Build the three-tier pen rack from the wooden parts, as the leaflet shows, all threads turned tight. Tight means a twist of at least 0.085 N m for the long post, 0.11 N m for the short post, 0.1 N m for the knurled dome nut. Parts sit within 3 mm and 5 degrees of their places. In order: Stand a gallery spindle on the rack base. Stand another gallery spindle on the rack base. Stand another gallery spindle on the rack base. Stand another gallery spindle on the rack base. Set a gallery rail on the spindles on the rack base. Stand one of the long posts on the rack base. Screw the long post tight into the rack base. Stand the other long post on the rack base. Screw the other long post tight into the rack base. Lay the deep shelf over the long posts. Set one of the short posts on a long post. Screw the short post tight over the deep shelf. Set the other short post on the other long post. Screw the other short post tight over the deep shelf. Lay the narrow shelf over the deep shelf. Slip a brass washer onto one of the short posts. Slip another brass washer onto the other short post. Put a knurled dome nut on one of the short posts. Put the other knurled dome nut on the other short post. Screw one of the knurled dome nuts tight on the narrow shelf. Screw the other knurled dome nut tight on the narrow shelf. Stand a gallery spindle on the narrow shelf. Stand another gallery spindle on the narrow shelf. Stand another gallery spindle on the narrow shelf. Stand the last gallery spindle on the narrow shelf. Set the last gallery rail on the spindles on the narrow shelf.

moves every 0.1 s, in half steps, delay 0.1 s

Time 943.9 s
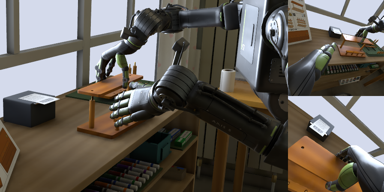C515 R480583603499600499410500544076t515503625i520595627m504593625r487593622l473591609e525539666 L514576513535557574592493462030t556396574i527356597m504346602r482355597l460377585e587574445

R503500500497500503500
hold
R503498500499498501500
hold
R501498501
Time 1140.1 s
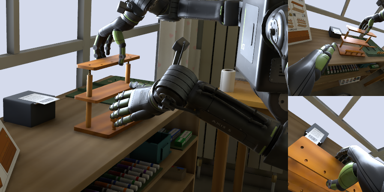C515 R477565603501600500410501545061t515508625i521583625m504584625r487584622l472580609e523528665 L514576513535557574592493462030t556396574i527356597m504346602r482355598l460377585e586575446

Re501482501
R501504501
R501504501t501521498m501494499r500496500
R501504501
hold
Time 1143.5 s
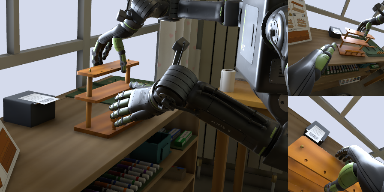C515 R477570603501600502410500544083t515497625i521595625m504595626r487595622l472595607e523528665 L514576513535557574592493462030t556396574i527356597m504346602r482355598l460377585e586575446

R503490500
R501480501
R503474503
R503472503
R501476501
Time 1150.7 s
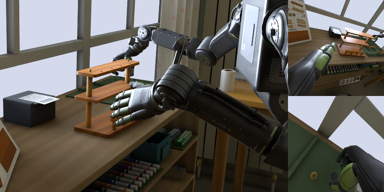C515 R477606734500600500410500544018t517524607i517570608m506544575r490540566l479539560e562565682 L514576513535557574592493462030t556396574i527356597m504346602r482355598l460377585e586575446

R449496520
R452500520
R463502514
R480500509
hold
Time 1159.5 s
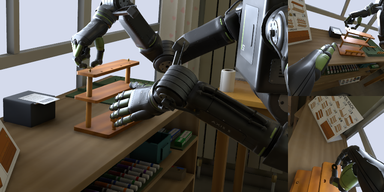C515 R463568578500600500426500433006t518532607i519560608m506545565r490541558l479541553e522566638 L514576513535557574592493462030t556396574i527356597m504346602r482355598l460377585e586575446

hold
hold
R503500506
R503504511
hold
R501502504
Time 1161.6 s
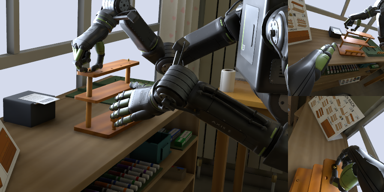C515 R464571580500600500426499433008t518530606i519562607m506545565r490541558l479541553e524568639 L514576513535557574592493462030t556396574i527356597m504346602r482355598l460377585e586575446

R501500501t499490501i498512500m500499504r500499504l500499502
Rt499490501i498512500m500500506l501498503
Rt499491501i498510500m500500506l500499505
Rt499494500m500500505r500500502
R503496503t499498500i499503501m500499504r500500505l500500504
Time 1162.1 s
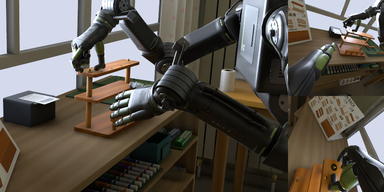C515 R463571580500600500426500433025t517519607i516575607m506544571r490540562l478539557e524568639 L514576513535557574592493462030t556396574i527356597m504346602r482355598l460377585e586575446

R503490503t500503499i500497500m500499502r500500503l501500502
R501480501t501506499i501494499m500500497r500501499l501500498
R503474506t501505499i501495499m500500497r500500497
R509480531500504500500t500502501i500498501m500500501r500500502l500500501
R518490562500510500500t500498501i500500501r500500503
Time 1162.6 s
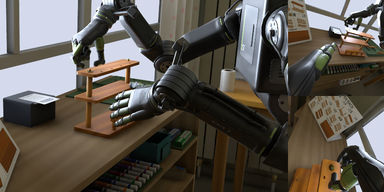C515 R464567582500600500425500433018t517524606i517570607m506543571r490540563l479539557e523567640 L514576513535557574592493462030t556396574i527356597m504346602r482355598l460377585e586575446

R522496589500514500500t499500500i500497500m500501500r500501500l500500501
R524498602500514500500t500499500i500499500m500500501r500500501l500500501
R524500604500514500500t500503499i500497499m500500499r500500499l500500499
R525500603500516500500t501500500i500501500m500500502r500500502l500500501
R525498603501516499500
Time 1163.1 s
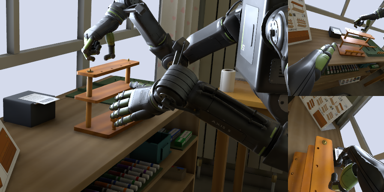C515 R470567611499600500416499446017t517524606i517569607m506544573r490540565l479539559e533569657 L514576513535557574592493462030t556396574i527356597m504346602r482355598l460377585e586575446

R524498604501516499500i500502501e549502553
R524500604500514500500
R525502603500514500500
R525508603501516499500
R525516603501516499500
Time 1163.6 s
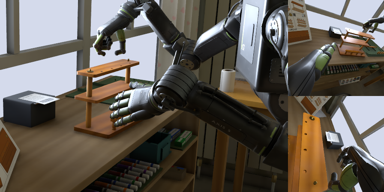C515 R476568636500600500410500457019t517523606i517570608m506544574r490541566l479539560e548569672 L514576513535557574592493462030t556396574i527356597m504346602r482355598l460377585e586575446

R524524599500516500500
R524530596500516500500e564508529
R522532597500516500500e560508522
R522534597500516500500e557506519
R524534596501514499500e554504516
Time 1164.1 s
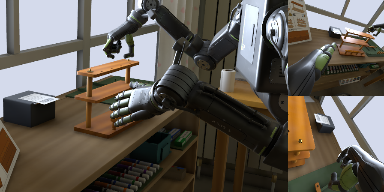C515 R482578665500600500404499472019t517523606i517570608m506544574r490541566l479539560e565570680 L514576513535557574592493462030t556396574i527356597m504346602r482355598l460377585e586575446

R524536596501514499500
R524534596503516500500
R522536595501516501500
R522534595500516500500
R521534596501516499500
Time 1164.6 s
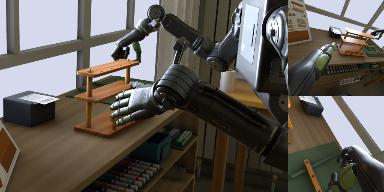C515 R488586689500600499401499484019t517523606i517570608m506544574r490541566l479539560e577571682 L514576513535557574592493462030t556396574i527356597m504346602r482355598l460377585e586575446

R521534596501516499500
R522536595501516499500
R524534596503516500500
R522534597501516501500
R522534595501516501500
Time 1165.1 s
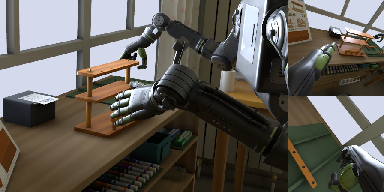C515 R493596715500600500400500499019t517523606i517570608m506544574r490541566l479539560e580570683 L514576513535557574592493462030t556396574i527356597m504346602r482355598l460377585e586575446

R521534593503516500500
R521534590501514499500
R519530583500514500500
R513524566501512501500
R509518548503508500500
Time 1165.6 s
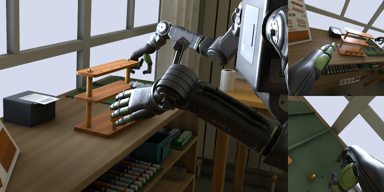C515 R499606738500600499401500512019t517523606i517570608m506544574r490541566l479539560e575565686 L514576514535557574592493462030t556396574i527356597m504346602r482355598l460377585e586575446

R506508525
hold
hold
hold
hold
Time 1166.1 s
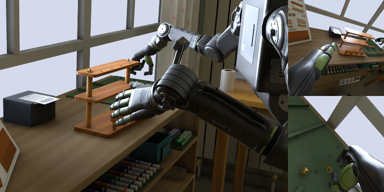C515 R499607742500600500401500513019t517523606i517570608m506544574r490541566l479539560e573564686 L514576513535557574592493462030t556396574i527356597m504346602r482355598l460377585e586575446

R500498497
R499498496
R497498494
hold
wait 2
R501516499500506500500
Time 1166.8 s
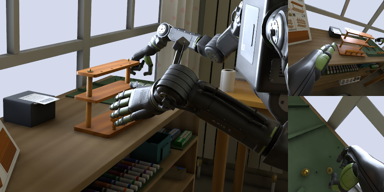C515 R499607741500600500401500513019t517523606i517570608m506544574r490541566l479539560e573564686 L514576513535557574592493462030t556396574i527356597m504346602r482355598l460377585e586575446

R503536500500512500500
R503540500
R500530500
R500516497
R500506497
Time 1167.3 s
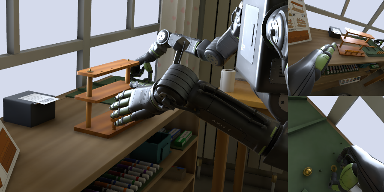C515 R499615741500600500402500519019t517523606i517570607m506544574r490541566l479539560e573567684 L514576513535557574592493462030t556396574i527356597m504346602r482355598l460377585e586575446

R501502499500502500500
hold
hold
Rt500505500i500496501
hold
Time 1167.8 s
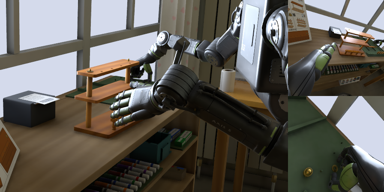C515 R499615741500600500402500520018t517524606i517569607m506544574r490541566l479539560e573567684 L514576513535557574592493462030t556396574i527356597m504346602r482355598l460377585e586575446

Ri500495500
Rt500502500i500495500
Rt500502500i501495500
R503502497i500495500
Rt500502500i500495500
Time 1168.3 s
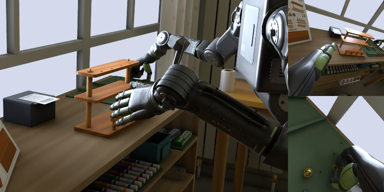C515 R499615741500600500402500520009t517529606i518564607m506544574r490541566l479539560e573567684 L514576513535557574592493462030t556396574i527356597m504346602r482355598l460377585e586575446

Rt500503500i500495500
Rt500503500
Rt500503500i500496500
Rt500500499i500499499r500500499
Rt501502498i501496498m500500497r500500497l500500498
Rl501500497
R503494497t501504499m500500497r500500497
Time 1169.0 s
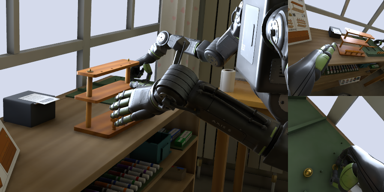C515 R499615741500600500402500520006t518531606i518561607m506544572r490541564l479539558e573567684 L514576513535557574592493462030t556396574i527356597m504346602r482355598l460377585e586575446

R503486497m500500497r500500497l501501497
R501478499m500500497
R500474497t499503498m500500497r500500497l500500498
R498460487500496500500m500500497r500500497l500500498
R498446473500492500500
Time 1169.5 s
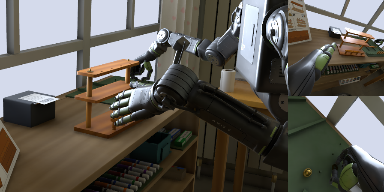C515 R499611741500600500402500519006t518531607i518561608m506544568r491541560l479540555e575566685 L514576514535557574592493462030t556396574i527356597m504346602r482355598l460377585e586575446

R495440448500486500500m500500497r499501498l500501498
R494442424500480500500
R492444411500478500500
R492446408499476499500
R491448407499476499500
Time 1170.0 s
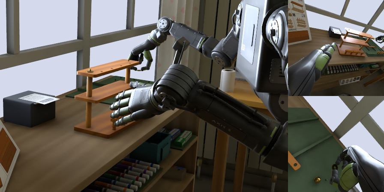C515 R498596724500600501400500504006t518532607i518561608m506544565r490541558l478541553e581568685 L514576513535557574592493462030t556396574i527356597m504346602r482355598l460377585e586575446

R491448407497476500500
R492450405497476500500
R492450405497476500500
R492452405499476501500
R491454404500476500500
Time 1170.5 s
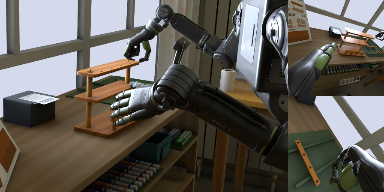C515 R495583699500600501402500482006t518532607i518561608m506544565r490541558l478541553e581568685 L514576513535557574592493462030t556396574i527356597m504346602r482355598l460377585e586575446

R491458404499476499500
R491460404497478500500
R491462404497478500500
R491462404500476500500e465492499
R492464402500476500500
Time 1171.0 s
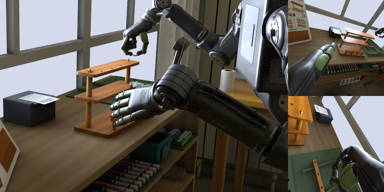C515 R493573673500600501408500461006t518532607i518561608m506544565r490541558l478541553e575565685 L514576513535557574592493462030t556396574i527356597m504346602r482355598l460377585e586575446

R492468400497476500500t500502499m500501500r500501499
R492470400497476500500
R491472401499478501500t500503498i501495498
R489476400499478501500
R491480401499478499500
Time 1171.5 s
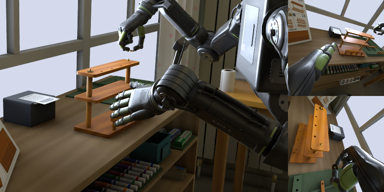C515 R490565647500600501418500442006t518532607i518561608m506545565r490542557l478541552e561563683 L514576513535557574592493462030t556396574i527356597m504346602r482355598l460377585e586575446

R494490412499480499500
R495502431499486501500
R498518459499492501500
R501526484
R501518499e508516494
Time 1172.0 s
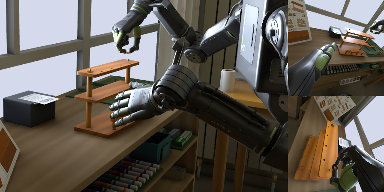C515 R489567629500600501427501432006t518532607i518561608m506545565r490542557l478541552e553565678 L514576513535557574592493462030t556396574i527356597m504346602r482355598l460377585e586575446

hold
R501500501
hold
hold
R503500503500500503500
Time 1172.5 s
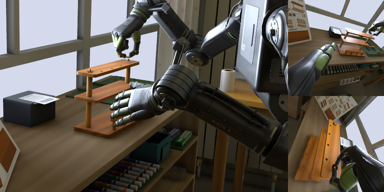C515 R489568629500600500427500432006t518532607i518561608m506545565r490542557l478541552e554567677 L514576513535557574592493462030t556396574i527356597m504346602r482355598l460377585e586575446

R506504506
R506504506500500503500
R503502503
hold
R500502500
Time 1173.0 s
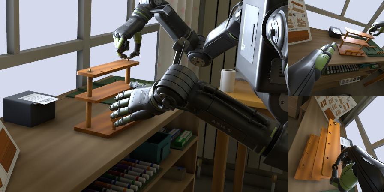C515 R489569630498600500427499432006t518532607i518561608m506545565r490542557l478541552e556567678 L514576513535557574592493462030t556396574i527356597m504346602r482355598l460377585e586575446

R500504500
R501504501
hold
hold
hold
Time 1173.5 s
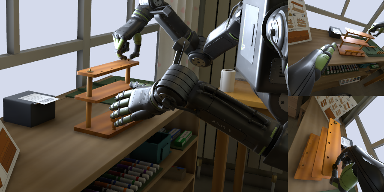C515 R489570630498600500427499432006t518532606i518561608m506545565r490542557l478541552e556568678 L514576513535557574592493462030t556396574i527356597m504346602r482355598l460377585e586575446

hold
R501498499
R501502499
R501506499
R501506501t500501499i500498499
R501502501t500501500i500499500
Rt500498500i500502500
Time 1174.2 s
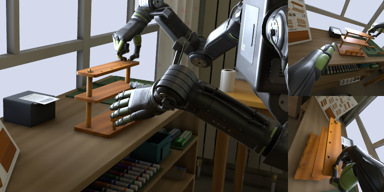C515 R489571630498600500427499432006t518532606i518561608m506545565r490542557l478541552e557568678 L514576513535557574592493462030t556396574i527356597m504346602r482355598l460377585e586575446

Rt500495501i500505500
Rt499491500i499510500m500499502r500500502l500500502
Rt499493500m500499505l500500503
Ri499506500m500500506r500498506l500499503
Ri499503500m500500506r500499505l500500503
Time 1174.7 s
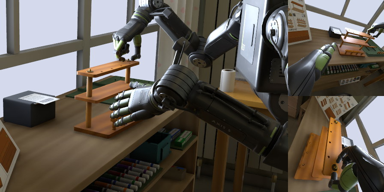C515 R489571630498600500427499432019t517523607i517570608m506544569r490541560l478541555e557568678 L514576513535557574592493462030t556396574i527356597m504346602r482355598l460377585e586575446

R500496500i499502500m500500505r500500504l500500502
R500494500r500500502l500500502
R501486499i500499500r500500502
R503478500
R506478517t500502499l501499502
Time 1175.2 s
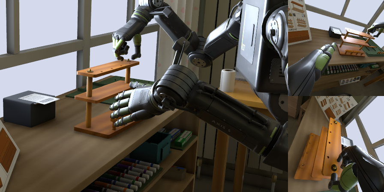C515 R489569630498600500427499432020t517523607i517572608m506544574r490541565l478540558e556567678 L514576513535557574592493462030t556396574i527356597m504346602r482355598l460377585e586575446

R510488547500498500500t500505499i500497499m500500498r500500499l501499500
R513502575499496499500t500501500i500499500m500499500r500499501l501499501
R518512593499496499500t500503499i500497499m500500498r500500499l500500499e555494526
R521520602500496500500t500498500i500500501m500500501r500500501l500500501e558498521
R521528602500496500500t500501500i500498500r500500499e555500515
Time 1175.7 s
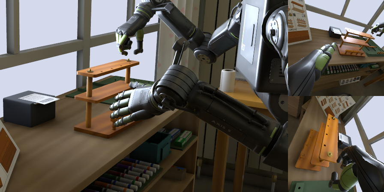C515 R492569647499600500428499430015t517526606i517569607m506544573r490540565l479539558e567565684 L514576513535557574592493462030t556396574i527356597m504346602r482355598l460377585e586575446

R521532599501494499500t500498501i500500501r500500501e547500512
R519534597501494499500t500500501m500500501e537500508
R518536596501496499500e530500507
R518538596501496499500e524498504
R518540596501496499500
